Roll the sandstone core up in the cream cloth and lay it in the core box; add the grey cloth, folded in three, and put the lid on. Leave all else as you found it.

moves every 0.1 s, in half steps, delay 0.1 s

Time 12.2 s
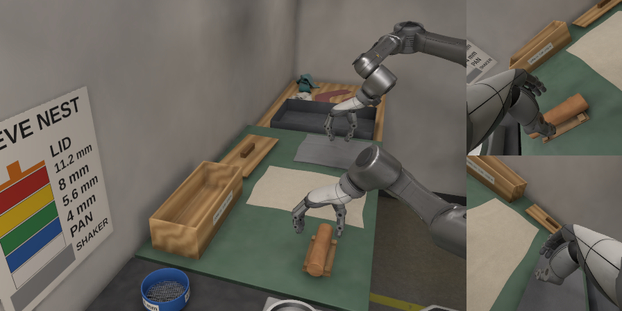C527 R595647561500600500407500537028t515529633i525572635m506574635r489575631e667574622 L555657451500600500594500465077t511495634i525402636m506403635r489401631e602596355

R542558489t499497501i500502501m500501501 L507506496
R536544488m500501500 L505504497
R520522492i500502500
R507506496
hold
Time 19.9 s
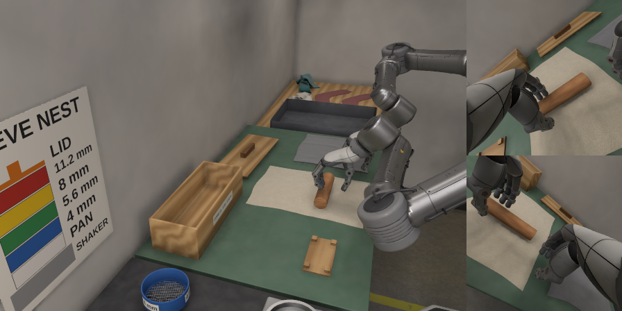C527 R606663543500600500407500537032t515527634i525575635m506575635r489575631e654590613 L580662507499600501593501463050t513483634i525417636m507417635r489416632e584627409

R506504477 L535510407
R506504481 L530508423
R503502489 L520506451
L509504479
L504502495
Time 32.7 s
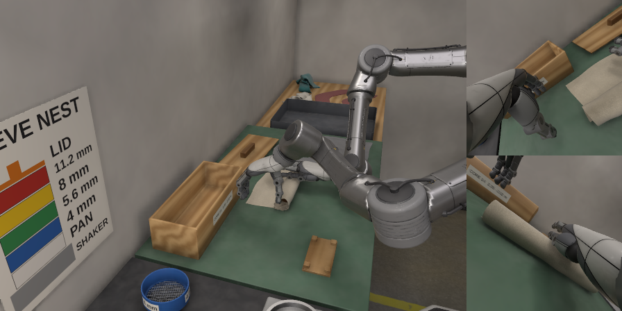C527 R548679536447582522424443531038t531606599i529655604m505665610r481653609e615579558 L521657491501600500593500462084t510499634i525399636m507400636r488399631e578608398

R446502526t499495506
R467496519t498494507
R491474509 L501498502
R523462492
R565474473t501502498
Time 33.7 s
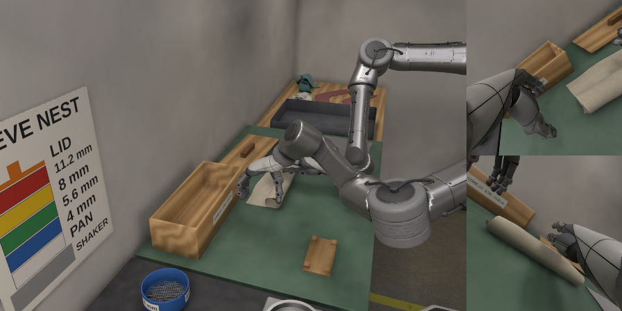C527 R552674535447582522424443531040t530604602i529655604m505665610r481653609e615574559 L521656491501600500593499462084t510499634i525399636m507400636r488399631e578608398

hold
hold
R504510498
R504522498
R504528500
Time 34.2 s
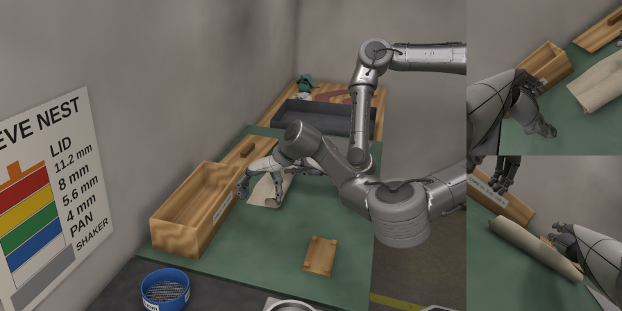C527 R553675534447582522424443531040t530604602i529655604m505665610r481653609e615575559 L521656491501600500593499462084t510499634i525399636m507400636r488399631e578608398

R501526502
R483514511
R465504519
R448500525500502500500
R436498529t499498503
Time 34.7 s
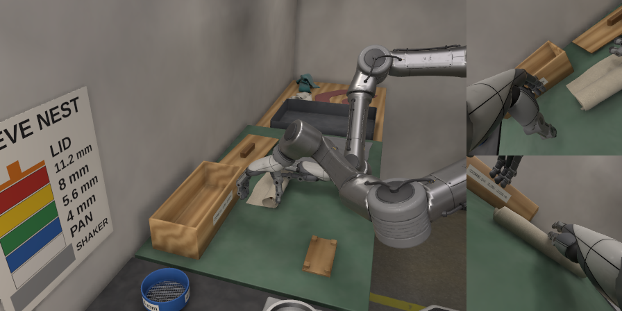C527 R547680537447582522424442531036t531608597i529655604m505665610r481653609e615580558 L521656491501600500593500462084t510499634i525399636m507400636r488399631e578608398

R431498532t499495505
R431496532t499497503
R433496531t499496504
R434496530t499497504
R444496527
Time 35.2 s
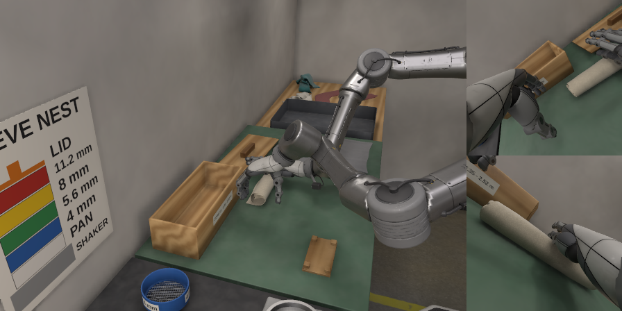C527 R527680545448582523424443532040t530604601i529655604m505665610r481653609e615584558 L521657491501600500593499462084t510499634i525399636m507400636r488399631e578608398

R458492520
R479476511t499497503
R497454506t499497503 L504498503
R511434508500498500500t500501499 L505498506
R522430511498498496500t501503497 L508496516501500502500
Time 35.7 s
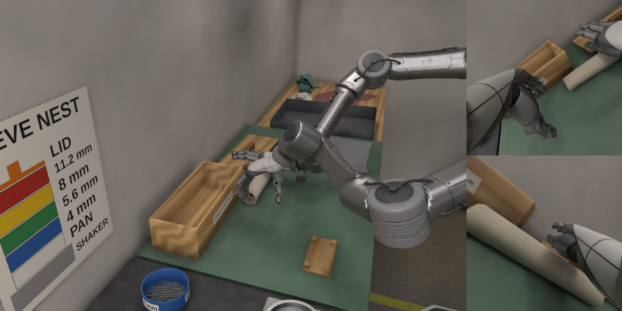C527 R520673549447582522424443532043t530601605i529655604m505665610r481653609e615577560 L521657491501600500593499462084t510499634i525399636m507400636r488399631e578608398

R539442527494500489500 L515496542500500504500
R555460541492500480500 L523498565500500504500
R566472553489500474500e528428553 L527500581502500504500
R575476558488500472500 L529498586503500505500
R580476558487500471500 L531498585502500508500
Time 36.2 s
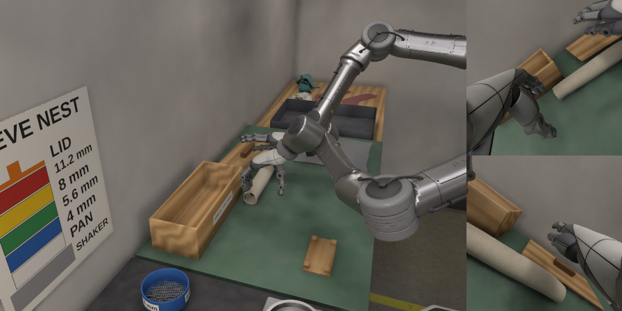C527 R533661558460590517417457534039t530605601i529655604m505665610r481653609e622557574 L525657507498600501593502462084t510499634i525399636m507400636r488399631e576612412

R581476559487502471500 L530498584e497510576
R580476558487500471500e551448559 L529500586503500505500e499506580
R581478559490500472500e557460565 L525500586504500507500
R578478559490500472500e565472572 L510502583
R576478555488500472500e572484577 L492506579503500505500
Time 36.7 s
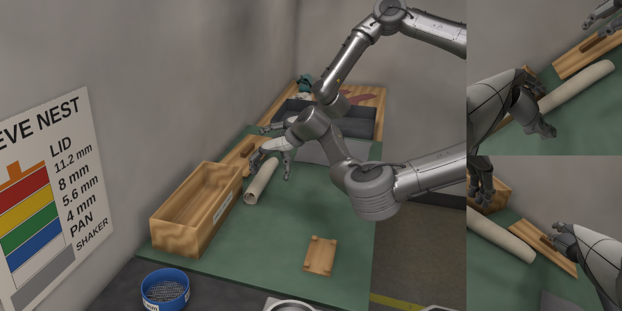C527 R553656572482598508410480538039t530605601i529655604m505665610r481653609e633545588 L531657528493600503592508462084t510499634i525399636m507400636r488399631e576614429

R563482546490500476500e560498563 L481508562
R546488532493500481500e546500544 L477506542502500504500
R525492514e523504522 L484502517
R509496500498500496500
L500496496
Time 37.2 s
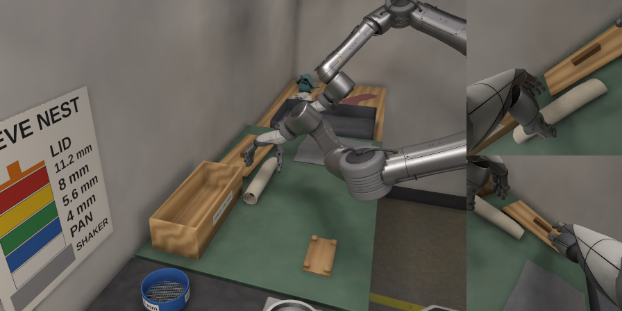C527 R568652583499600500408499538039t530605601i529655604m505665610r481653609e648542603 L527659543490599503592510463084t510499634i525399636m507400636r488399631e578613444

R501498497
Rr499504495 L502498499
Rt498490510i499495507m500498503r500503496
Rt491460529i498483518m501486513r501498501
Rt484423535i497472523m501472520r504482513
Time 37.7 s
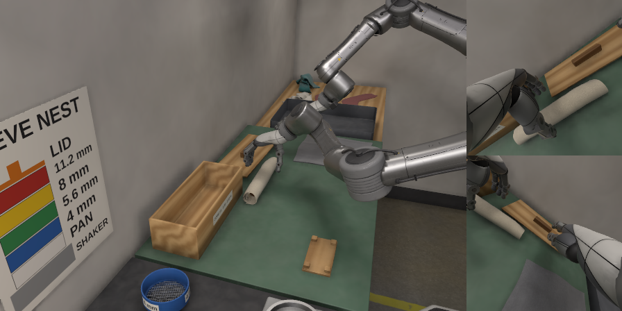C527 R568652583500600500408500539043t529600606i529653608m505664612r481654609e648542603 L527659543490599504592511462084t510499634i525399636m507400636r488399631e578613444

Rt482402522i497465523m501458520r506473518
Rm501463512r506469516
Ri499485507m501476505r503481508
Rt497482496r501487504
hold
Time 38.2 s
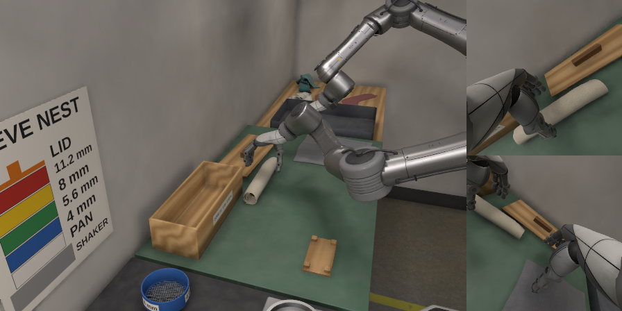C527 R568652583500600500408500539101t510497635i525613635m507614635r488619630e648542603 L527659543490599504592511462084t510499634i525399636m507400636r488399631e578613444

Rr500496501 L501502497t500499500i500501500m500502500r500502500
L499516498t501495500i500505500m500505500r500506500
L497534499t501492500i500508500m500508500r500509500
L496544497500498500500t502490500i500510500m500510500r500510500
L498546496t502489500i500511500m500511500r500510500
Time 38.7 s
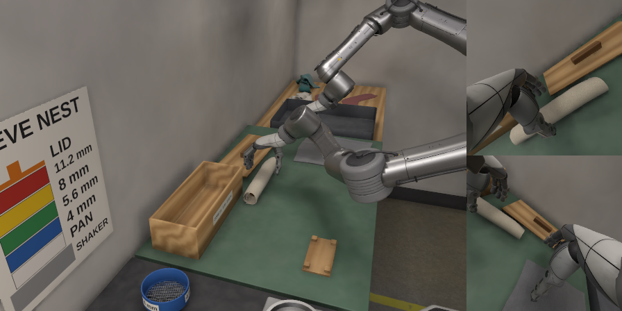C527 R568652583500600500408500539104t509490633i525613635m507613635r488614631e648542603 L526664543490599504592510463071t511493634i524406635m507406636r488406631e579617445

L500538496t502489500i500511500m500511500r500511500
L501526497t502489500i500511500m500511500r500511500
L502514499t502490500i500511500m500511500r500511500
L502504499t501491500i500511500r500510500
L503502496t502491500i500506499m500506499r500505500
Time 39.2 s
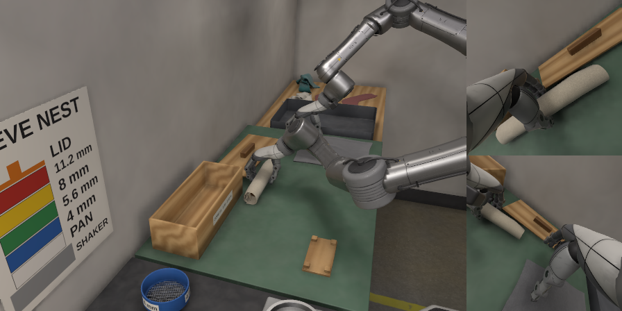C527 R568652583500600500408500539104t509490633i525613635m507613635r488614631e648542603 L526672543490599504592510463042t514480634i525422636m507422636r488421632e581620446

Lt500500499i500504499m500503499r500501500
L501504497t501486497i499510498m500506498r500503499
L501506497t502473493i499517496m500510497r500505499
Lt504463489i498521494m499512496r500506499
L503502496t504463490
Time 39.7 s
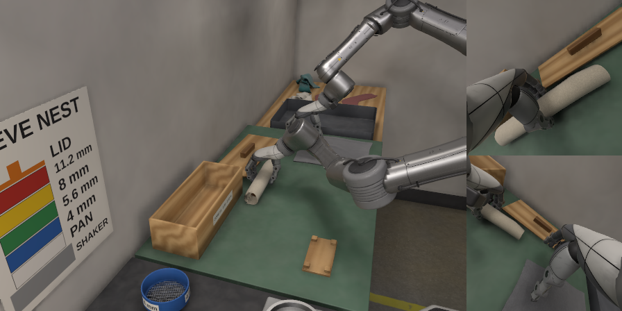C527 R568652583500600500408500539104t509490633i525613635m507613635r488614631e648542603 L526672543490599504592511463040t514480634i525424635m507424635r488424631e581620446

L503488496t504464490
L501468497t504464490e491482500
L499434498t504462489i499521494m500512497e484466499
L504404498t504462489i499521494r501506498e479454499
L505388497t504462488m500513496e479448502
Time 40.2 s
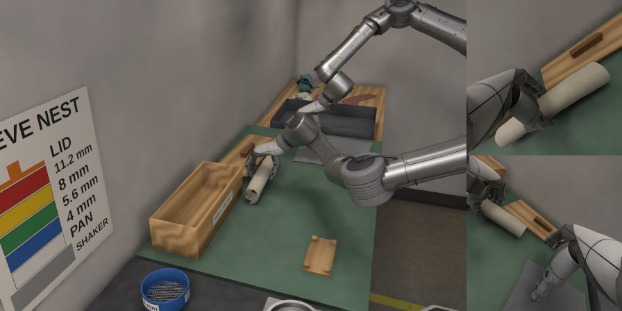C527 R567653583500600500408500539104t509490633i525613635m507613635r488614631e648542603 L525664543490599504592511463040t513481634i525425635m506425636r488424632e578614444

L502386495t504461489i498522494e479444504
L492388489t504461489r500505499e479440499
L479398477t504461489e482446491
L456430455t504462489m499513496e483460477
L435462437t504464490i497520494e488476464
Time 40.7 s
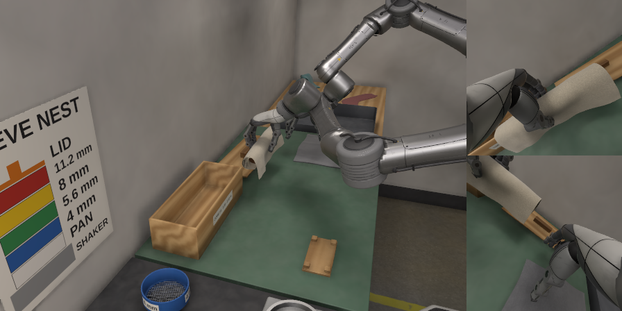C527 R568652583500600500408500539104t509490633i525613635m507613635r488614631e648542603 L522636540490599504592511463040t513481634i526426636m507425636r489424632e573601440

L423484425t504465490i497519494m499512496e490484460
L422496424500498500500t504466491e494490463
L422500424t503467492i499518495e494488467
L424498424t503467492
L425498426500500500500t503467492m500511497
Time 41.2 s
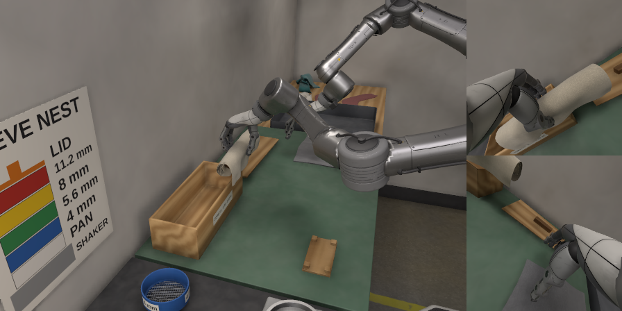C527 R568652583500600500408500539104t509490633i525613635m507613635r488614631e648542603 L501635520491600504593510464040t513482634i525426636m506425636r489425632e571597429

L425500426t503467492
L423498427500498500500t503467492
L426498428t503468492
L438498438t503468492i498517495
L453496453t503468492
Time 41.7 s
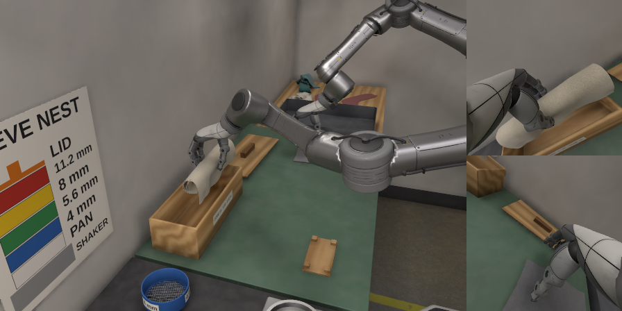C527 R567652583500600500408500539104t509490633i525613635m507613635r488614631e648542603 L479636500492600503593509464040t513482634i526426636m507426636r489425632e570595426

L475494475t503467492
Lt503467492
Lt503467492
L506494499t503467492
Lt503467492
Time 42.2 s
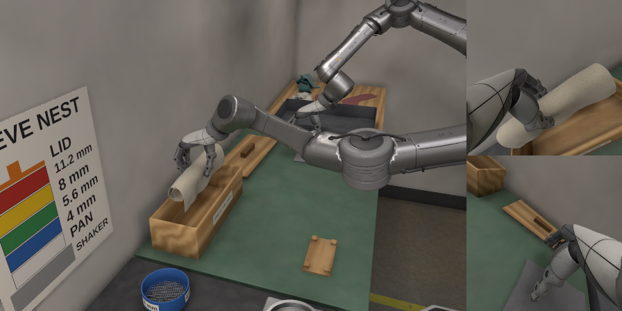C527 R568652583500600500408500539104t509490633i525613635m507613635r488614631e648542603 L474636496491600504593509464040t513482634i525426636m507426636r489424632e570594426

Lt503467492
Lt503467492
Lt503467492
Lt503467492
Lt503467492
Lt503467492
Lt503467492
Lt503467492
Lt503467492
Lt503467492
L504498500t503467492e498494514
L506520499t503467492e500506513
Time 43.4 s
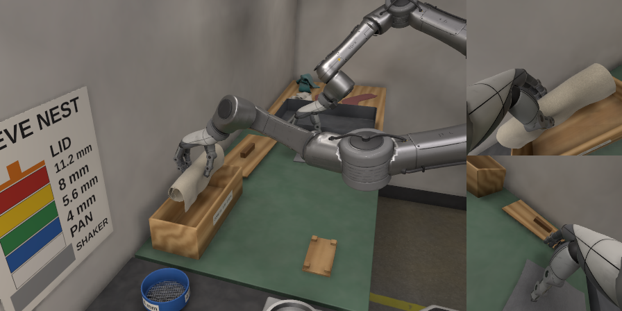C527 R568652583500600500408500539104t509490633i525613635m507613635r488614631e648542603 L474637496491600503593509464040t513482634i525426636m507426636r489424632e570594426

L508544498t503467492e505524513
L506568499t503467492e508536520
L504578498t503467492e509540527
L505580497500498500500t503467492e511542530
L506574499t503467492e513540534
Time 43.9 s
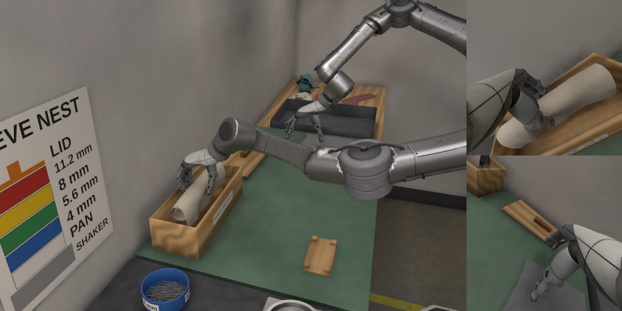C527 R567652583500600500408500539104t509490633i525613635m507613635r488614631e648542603 L475656496492600503593509465040t513482635i525426636m507426636r489424632e572603428

L507558496t503467492e509530529
L510544497t503467492e508522523
L510532497t503467492e506516520
L510522497t503467492
L508508498t503467492
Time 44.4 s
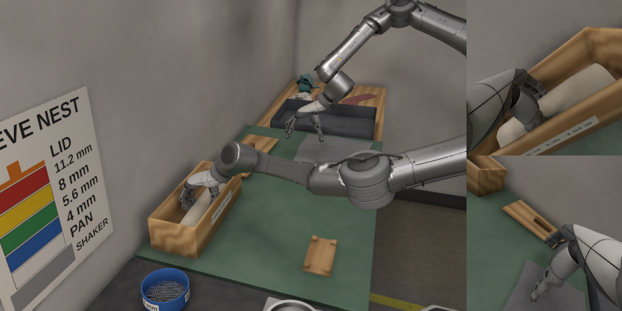C527 R568652583500600500408500539104t509490633i525613635m507613635r488614631e648542603 L476670495492600503593509465040t513482635i525426636m507426636r489424632e575610431

Lt503468492
Lt503468492
L505494497t503468492
Lt503467492
Lt503467492m499511496
Lt503467492
Rt500503501i500499500m500499500r500499500 L504496498t503467492
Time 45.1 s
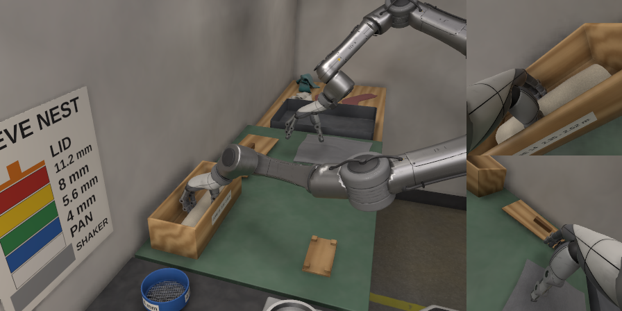C527 R568652583500600500408500539104t509490633i525613635m507613635r488614631e648542603 L476670495492600503593509465039t513482634i525426636m507426636r489424632e575610430

R513500500t501506501i500496501m500496500r500496500 Lt503471494i498514496m500508497r500503499
R527504500t501509501i500493501m500492500r500492500 L506492499t501484497i499503498m500500498r500498500
R542508503t502510500i500491500m500490500r500490500 Lt500497499i500493499m500493499r500493500
R554512503t502509500i500490500m500489500r500489500 L504490498t500500499i500491500m500492500r500492500
R563514503t502509499i500490499m500489500r500489500 L506478499t500502500i500493500m499493500r500493499
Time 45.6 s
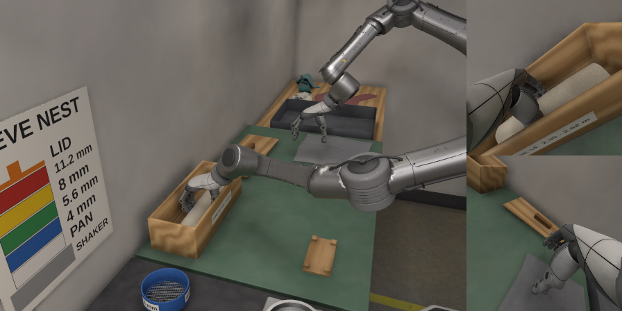C527 R575654583500600500408500538083t511502634i525601636m507602635r488602631e652542606 L476670495491600503593509465044t514480634i525419635m507419635r489418632e575610430

R568516505t502509500i500490500m500489500r500489500 L508464498i500496500r500498500
R568518505t502510500i500490500m500489500r500490500 L508442498i500499500m500499500
R567516503499498498500t502511500i500490500m500489500r500490500 L510414497i500501500r500501500
R567516503t502510500i500489500m500489500r500489500 L520404499
R567518503t502509500i500489500m500489500r500489500 L535408507e489462474
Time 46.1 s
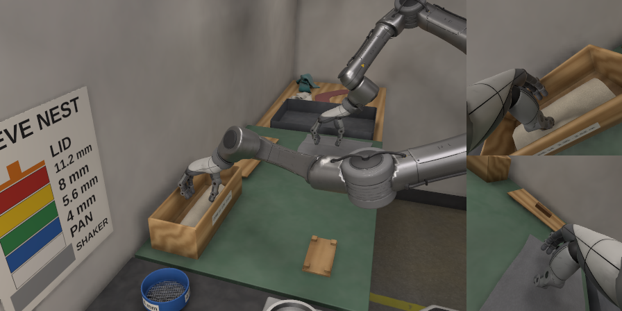C527 R592659585500600500407500538054t513516634i525587635m507586635r489587631e661544613 L477654495491600503593510465049t513482634i525416635m507416636r489416631e573605426

R564516502t501509500i500490500m500495500r500494500 L561438518e495478469
R561514504t500503500i500495500m500495500r500495500 L589474528e502502470
R551512503t500502500i500497500m500496500r500496500 L604496534
R538510500t500499500m500499500 L607502536
R522506500t500507499i499495499m500499499 L607506536
